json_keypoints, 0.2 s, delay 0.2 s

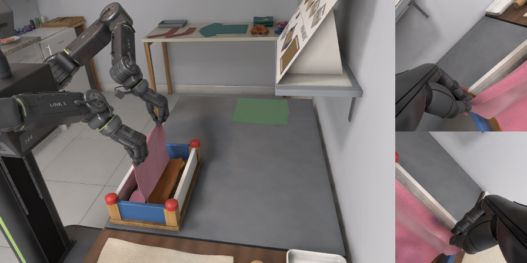R 507 -86 194, 0 0 -100, 99 11 0, 0, tips 13 29 105, 18 40 105, 5 41 105, -10 39 102, -24 40 92. L 503 110 203, 0 1 -100, -100 -2 0, 0, tips 12 -33 105, 19 -41 105, 2 -42 105, -10 -38 102, -24 -40 92. Base. Camera 871 -741 713, -23 82 -52, 97 23 -7
{"right": {"points": [507.1, -86.3, 313.7, 496.9, -87.5, 193.7, 516.8, -85.2, 193.7], "thumb": [12.6, 28.7, 104.8], "index": [17.6, 40.0, 104.8], "middle": [5.2, 41.1, 105.2], "ring": [-10.1, 38.6, 102.4], "little": [-23.5, 40.0, 91.6]}, "left": {"points": [502.8, 109.3, 322.7, 492.7, 109.7, 202.8, 512.7, 110.2, 202.7], "thumb": [12.4, -33.3, 104.8], "index": [18.9, -41.4, 105.3], "middle": [2.4, -42.0, 105.1], "ring": [-10.4, -38.3, 102.2], "little": [-23.6, -39.6, 91.9]}, "base": [0.0, 0.0, 0.000]}

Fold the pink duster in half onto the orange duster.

{"right": {"points": [511.1, -86.8, 309.5, 500.9, -87.9, 189.5, 520.8, -85.7, 189.5], "thumb": [16.2, 59.4, 89.5], "index": [15.6, 23.3, 96.2], "middle": [4.0, 32.2, 100.2], "ring": [-10.1, 38.8, 102.4], "little": [-23.3, 40.7, 91.6]}, "left": {"points": [507.2, 109.3, 318.7, 497.2, 109.7, 198.7, 517.2, 110.2, 198.7], "thumb": [16.6, -64.2, 88.2], "index": [15.2, -24.3, 96.9], "middle": [4.3, -33.9, 100.7], "ring": [-10.3, -39.0, 101.7], "little": [-23.4, -40.3, 91.8]}}
